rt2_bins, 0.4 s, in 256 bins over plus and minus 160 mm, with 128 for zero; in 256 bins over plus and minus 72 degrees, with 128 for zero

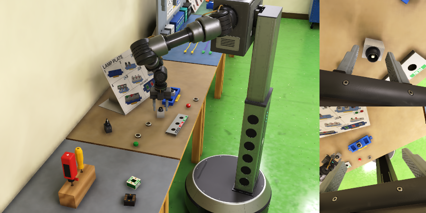R 452 -51 502, 0 0 -100, -14 -99 0, 110. L 350 307 51, 0 0 -100, -92 -38 0, 54. Base. Camera -379 1968 1166, 35 -78 -52, -92 -40 0

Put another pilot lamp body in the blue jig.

0 128 128 128 128 128 128 0 127 128 117 128 128 128 130 128 128 128
